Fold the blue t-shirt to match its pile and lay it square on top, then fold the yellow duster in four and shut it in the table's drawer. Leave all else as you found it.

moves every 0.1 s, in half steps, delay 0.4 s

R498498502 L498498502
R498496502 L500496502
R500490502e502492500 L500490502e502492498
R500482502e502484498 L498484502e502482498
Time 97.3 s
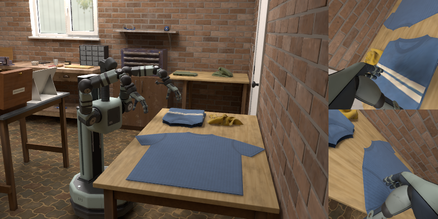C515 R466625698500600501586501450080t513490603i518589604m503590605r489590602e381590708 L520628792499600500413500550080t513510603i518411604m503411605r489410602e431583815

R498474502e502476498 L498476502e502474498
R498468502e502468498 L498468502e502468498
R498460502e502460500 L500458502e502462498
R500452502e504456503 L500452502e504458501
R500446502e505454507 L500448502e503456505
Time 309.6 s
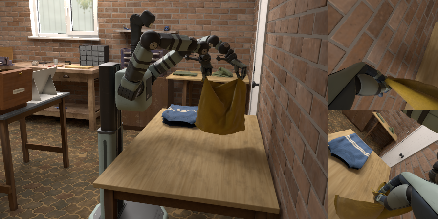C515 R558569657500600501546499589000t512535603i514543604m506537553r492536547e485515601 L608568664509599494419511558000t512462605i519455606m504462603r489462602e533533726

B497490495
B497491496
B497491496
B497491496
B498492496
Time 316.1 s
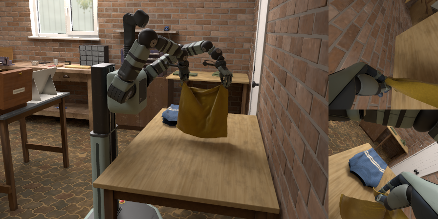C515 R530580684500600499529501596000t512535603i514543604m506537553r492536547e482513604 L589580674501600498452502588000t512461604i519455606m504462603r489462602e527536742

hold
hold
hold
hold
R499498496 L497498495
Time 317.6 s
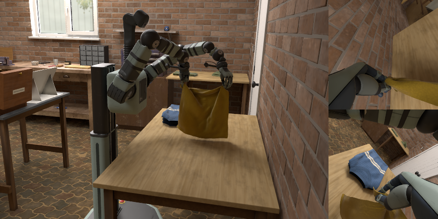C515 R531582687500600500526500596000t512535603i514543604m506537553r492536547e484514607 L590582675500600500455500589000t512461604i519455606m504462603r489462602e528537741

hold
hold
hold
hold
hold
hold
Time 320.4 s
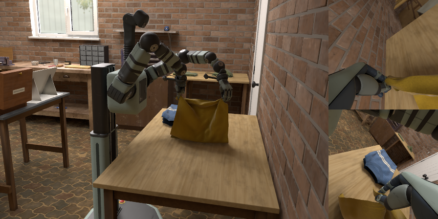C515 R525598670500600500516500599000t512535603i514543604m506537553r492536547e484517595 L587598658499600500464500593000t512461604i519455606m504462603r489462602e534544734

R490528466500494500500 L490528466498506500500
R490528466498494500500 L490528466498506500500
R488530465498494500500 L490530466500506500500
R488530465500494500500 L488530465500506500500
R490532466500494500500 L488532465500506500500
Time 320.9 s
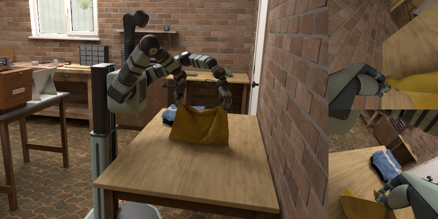C515 R522606661499600500510500599000t512535603i514543604m506537553r492536547e485519589 L585606649500600500470500595000t512461604i519455606m504462603r489462602e537547728

R490532466500494500500e509522473 L490532466500506500500
R490532466500494500500 L490532468500508500500
R490532466 L490530468500508498500
R490532468498496500500 L488532467500506498500
R492532468500494498500 L490532468500506500500
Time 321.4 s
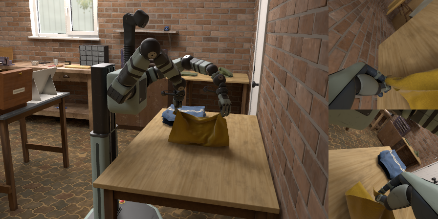C515 R520615651500600500504500600000t512535603i514543604m506537553r492536547e486523583 L582615639499600500475500597000t512461604i519455606m504462603r489462602e539551720

R492534468500494500500 L490534469500506500500
R492532468500496500500 L492532470498506500500
R492532470500496500500 L492532470498506500500
R489532471498496500500 L490530469500506500500
R492530470498496500500 L489530471500506500500
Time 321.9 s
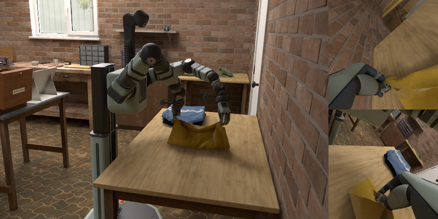C515 R518624642500600500500500600000t512535603i514543604m506537553r492536547e487528577 L580624630500600500481500598000t512461604i519455606m504462603r489462602e540556712

R492530470500496500500 L491530472500506498500
R493530472500496500500 L491530472
R493530474 L491528474500504500500
R493528474500498500500 L490528476500506500500
R492526476500496500500 L492526476
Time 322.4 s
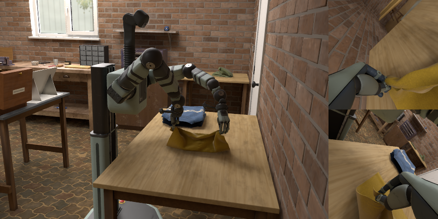C515 R516633633500600500496500600000t512535603i514543604m506537553r492536547e488532573 L578633621500600500487500599000t512461604i519455606m504462603r489462602e541562703

R492526476 L492526476498504500500
R492524476498496500500 L492524478498504500500
R492524478 L492524480500504500500
R494522480500498500500 L492520480500504500500
R496522481500498500500 L492520480
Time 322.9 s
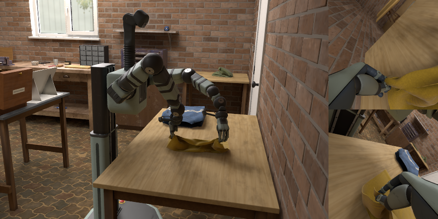C515 R514641626500600500492500600000t512535603i514543604m506537553r492536547e489537569 L576641613500600500491500600000t512461604i519455606m504462603r489462602e539569694

R495520483500496500500 L493520482500502500500
R495518485 L495518485500504500500
R495516485 L494516489
R494516487500498500500 L494514489498502498500
R494514489 L494512489
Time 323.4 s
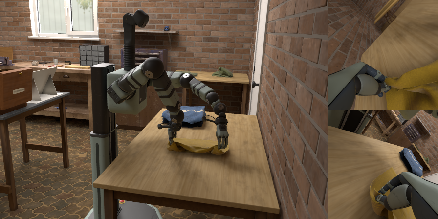C515 R513648619499600500490500599000t511535603i514543604m506537553r492536547e490541566 L575648607499600500494500600000t512461604i519455606m504462603r489462602e536575686

R496510491 L493510493500502500500
R497506495 L494504497
hold
hold
hold
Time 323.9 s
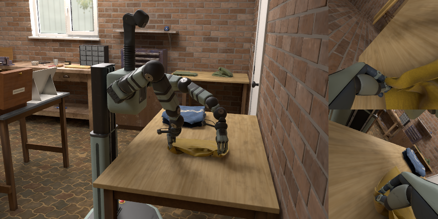C515 R512652615499600500488500599000t511535603i514543604m506537553r492536547e490544565 L574652603500600500496500600000t512461604i519455606m504462603r489462602e533580680

hold
R500498502
R501498504 L497498507
R501498506
R499498506 L497498507
L497498506
hold
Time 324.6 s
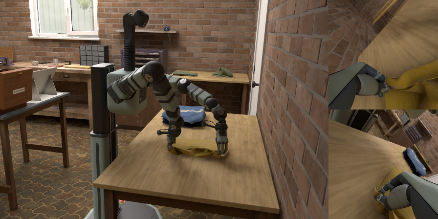C515 R512653614499600500488500599000t511535603i514543604m506537553r492536547e490545564 L574653602500600500497500600000t512461604i519455606m504462603r489462602e532581678

hold
hold
R496494499 L498494502
R492490498498502498500 L498490502
R489488496498504498500 L496486499
R487486495500506500500 L496484499
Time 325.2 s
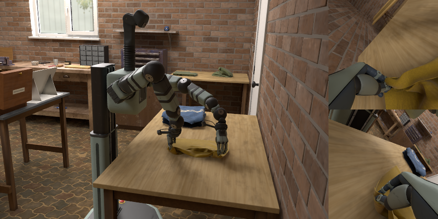C515 R512653615499600500488500599000t511535603i514543604m506537553r492536547e491545565 L574653603500600500497500600000t512461604i519455606m504462603r489462602e532581679

R487486493500506500500 L498484498
R487488491500506500500 L498486498
R488490489500506500500 L498488498e489508484
R488490489498508500500e476498485 L498490498
R485494491498508500500 L496492497
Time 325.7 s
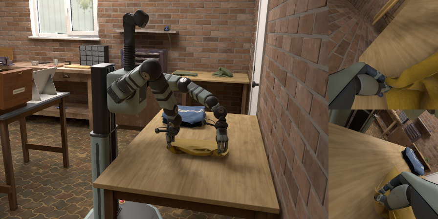C515 R510650614500600500491500600000t511535603i514543604m506537553r492536547e487543563 L574650602500600500497500600000t512461604i519455606m504462603r489462602e532580679

R485496491500506500500 L496494497
R486500489500506500500 L496498497
R488502488500508500500 L496502499
R488506488500508500500 L498506500
R488508488500506500500 L498508500e490516490
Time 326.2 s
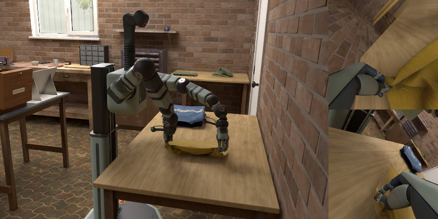C515 R507648610500600500498500600000t512535603i514543604m506537553r492536547e481542560 L574648600500600500497500600000t512461604i519455606m504462603r489462602e530580676

R488510489500504500500 L498508500
R490512490500504500500 L498510502
R490514490500506502500 L498512502e495518495
R489514492 L500510502e498514500
R491512494500504500500 L500508502500500498500e498512500
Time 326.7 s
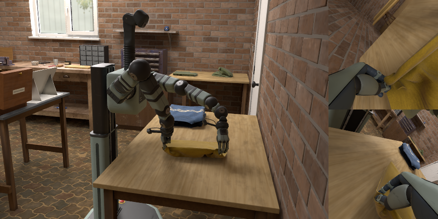C515 R504650607501600500504500600000t511535603i514543604m506537553r492536547e477543556 L574650598499600500497500600000t512461604i519455606m504462603r489462602e528583673

R493510495i506473483 L497506504
R493506497t508525486 L497504506
hold
Ri504481487
Rt512517490i502490493
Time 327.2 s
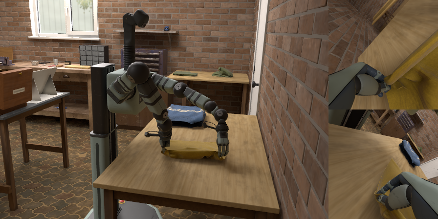C515 R503653604501600500508500600000t508538602i514542604m506537553r492536547e475545554 L574654597500600500497500600000t512461604i519455606m504462603r489462602e527586672

Rt512516491
R497500504
Rt511514493
Ri501494496
Rt510512494
Rm500499500
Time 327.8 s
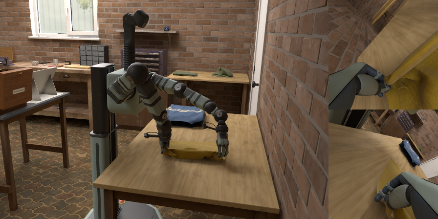C515 R502654603501600500509500600000t504547597i517527596m506538552r492536547e475546554 L574654597500600500497500600000t512461604i519455606m504462603r489462602e526587672

Rt509509495i500501500 Lt505469482i496523489
Rt507503499i499505504 L497498507t503478488i497517492m500502498r500497501
R497500504t507501500i499507505 Lt501493497i498508497m500498501r500496500
R498502502500500502500t506497503i498511507m500498502r500499502 L497500506t500506500i499497500m499492502r500493500
Rt502488505i497518508m500497504r500499504 Lt501504500i499502499m499495502r500496500
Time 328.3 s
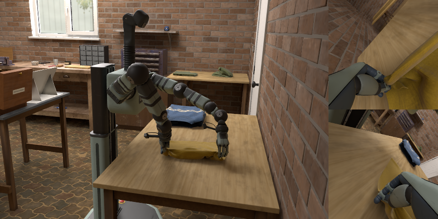C515 R502654603501600500509500600000t506550597i518522593m505539553r492536547e475546554 L574654597500600500497500600000t512461604i519455606m504462603r489462602e526587672

R500500502t501482506i496523509m500498508r500498507 L493500505t501508500i499499498m500494501r500494500
R500502502t501486505i497519507r500499505 L493500507t501505500i499501498m500498500r500498500
Rt502484504i497519505r500499504 Lt501507500i499496499m500496500r500496500
Rt502490503i498512503m500500502 Lt500503500i500497500
R498498502498502500500t504491501i499508501 L497496504498498500500t500504500i500494501m500494500r500494500
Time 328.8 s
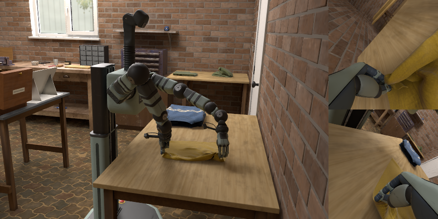C515 R502655603500600500509500600000t509545599i517530599m505537554r492536549e475546554 L574655597500600500497500600000t512465604i518453606m503456605r489456602e526587672

R498496500t504497500i500502500m500500501r500500501 Lt500501500i500497501m500496500r500496500
R496494499500502500500t503495500i500504500 L497494506500498500500t500504500i500494500m500494500r500494500
Rt501499500i499500500 L497494507t500502500i500498500m500498500r500498500
R494494499500504500500t500496500i499503500 L497492506500496500500t500505500i500495500m500496500r500496500
R494492499t500498500 L497492506t500502500i500498500m500498500r500498500
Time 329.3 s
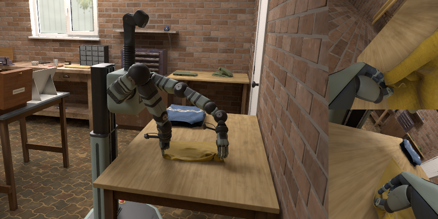C515 R502655603500600500509500600004t510528604i513552606m505536562r492534555e476547554 L574655598500600500496500600008t513472604i517451605m503451605r489450602e527586673

R496488499500506500500t500495500i500505500 L495488507500494500500t500505500i500495500m500495500r500495500
R496484501500508500500t500499500i500501500 L494482509500492500500t500502500i500498500m500498500r500498500
R494476501500512500500t500496500i500504500 L493474513500490500500t500505500i500495500m500495500r501496500
R494466499500516500500t500499500i500501500 L492466519500488500500t500502500i500498500m500498500r501498500
R496458497498518500500t500496500i500505500 L492458521500486500500t500505500i500496500m500496500r500495500
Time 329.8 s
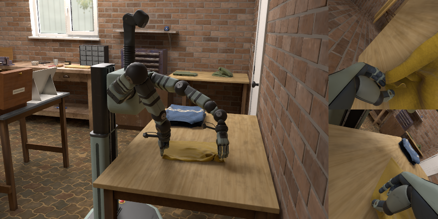C515 R501654603500600500512500599010t512523604i512555605m505536562r492534555e473546553 L574654598500600500494500600019t513477604i517445605m503445605r489444602e529583674

R496456499498518500500t500499500i500501500 L492456521500484500500t500502500i500498500m500498500r500498500e506442523
R496456501500518500500t500496500i500504500 L490456520498484502500t500505500i500496500m500495500r500496500e504446521
R496460499500518500500t500498500i500501500 L492458521500486502500t500502500i500498500m500498500r500499500
R496464499500516500500t500495500i500504500 L493464517500488500500t500505500i500496500m500496500r500496500
R496472499500512500500t500494500i500505500 L493472513500490500500t500505500i500496500m500496500r500496500
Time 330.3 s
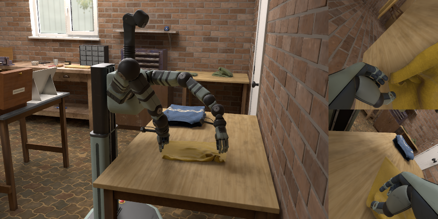C515 R501646602500600500524501597016t512519604i513560606m505536562r492534555e465541553 L573646601500600500484500599029t513481604i517440605m503440605r490439602e533570680

R498484502500508500500 L496484509500494500500r500496500
hold
hold
hold
R498498502
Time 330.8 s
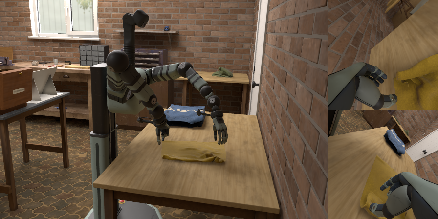C515 R500637601500600500538500592024t512514604i513565606m505536562r492534555e454534555 L571636605500600500472500596040t512487604i518434605m503434605r490434602e533558685

hold
Rt501499500i500502500m500500501
Rt501494501i501508501m499501511r500499505
Rt500487501i503515500m498513530r499502524
Rt500482499i505518498m498540539r498526543
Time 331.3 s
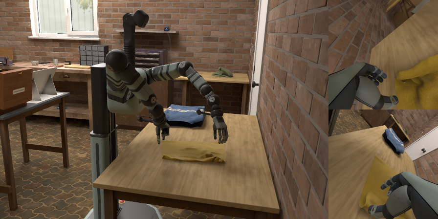C515 R500636601500600500540500592028t512511604i513567606m505536562r492534555e453534555 L571636605500600500471500596044t512489604i518433605m503432605r490432602e533557686

Rt500485498i504512498m499549529r498550539
Ri502507498m500539511r499548521
Rm500518501r500532503
Rm500507500r500514498
Rt500501500i500499501m500501500r500505499
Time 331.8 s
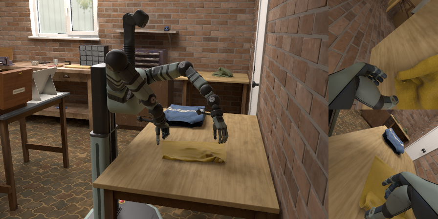C515 R500636601500600500540500592055t512498605i515582606m504550594r491537582e453534555 L571636605500600500471500596044t512489604i518433605m503432605r490432602e533557686

R503500507500498500500i500499501 L500498508
R511502514500496500500t500502501i500497501m500498500r500498500 L501498515500502500500t500499500m500501500
R518502524500492500500i500498501r500499500 L504498521500504500500
R523504531500490500500t500502501m500501500r500501500 L505500525498506500500
R524504535500490500500t500502501i500498501m500497500r500498500 L506502530498506500500i500501500r500501500
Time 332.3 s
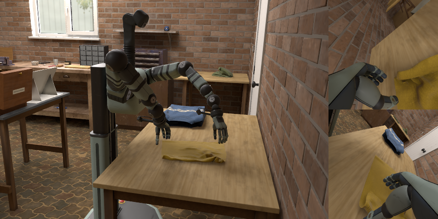C515 R500636601500600500540500592080t513490603i517589604m503589606r490588602e453534555 L571636605500600500471500596044t512489604i518433605m503432605r490432602e533557686

R523504539500492498500t500506502i500497501m500499500r500495500 L508502534500506500500i500501500
R523506541500490498500t500515502i500492502m500497500 L507502536500506500500t500499500m500501500
R522508545500488500500t500503500i500499500r500499500 L507502538498508500500m501500500
R521508551500490500500t500500499i500500499m500496500r500498500e561510520 L509504540500508500500t500497500i500501500m500501500r500501500
R518506554500490498500t500497499i500500499m500496500r500496500 L510504543500510500500t501493500i500504500m500502500r500502500
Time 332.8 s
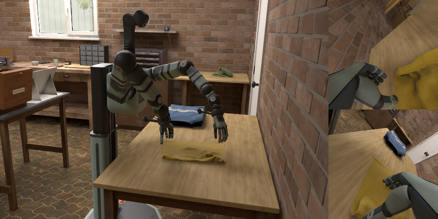C515 R505637607499600500533500594080t513493604i517586605m503587606r490588602e463535557 L573636610500600499475501597043t512488604i518433605m503433605r490432602e535556690

R513508558500490498500t500501499i500498499m500496500 L508504544500510500500t500499500i500501500m500501500
R509508561500490500500i500496500m500496500r500496500 L509506547498510500500t500495500i500503500m500502500r500502500
R504508564500490500500t500503500i500496500m500495500r500496500 L511506549498510500500t500502500i500501500
R499508567500490500500t500504500i500495500m500495500r500496500 L511508551500512500500t500501500i501500500m500501500
R498508565500492500500t500505500m500495500r500496500 L511508549500512500500t500499500i500501500r500501500
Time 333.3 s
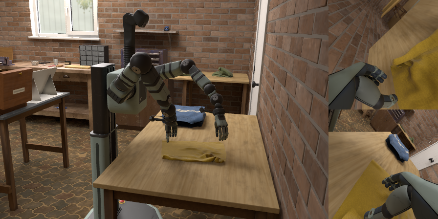C515 R511639620500600500524500597070t513499605i517582606m503582606r490582602e479536562 L576638620500600499482501598038t513485604i518435605m503434605r490434602e537555697

R496508564500492500500i500496500m500495500r500495500 L509510547500510500500t500501500i500501500
R492510562500492498500t500504500i500496500m500495500r500495500 L509512547500510500500t500499500r500502500
R491510555500494498500t500504500i500495500m500495500r500495500 L510512545500510500500t500494500i500503500m500502500
R490514551500494500500t500504500i500496500m500495500r500495500 L510516545500510500500t499500500i500501500m500500501
R487518546t500504500i500495500m500495500r500495500 L509518540498508500500t500495500i500503500m500502500r500501500
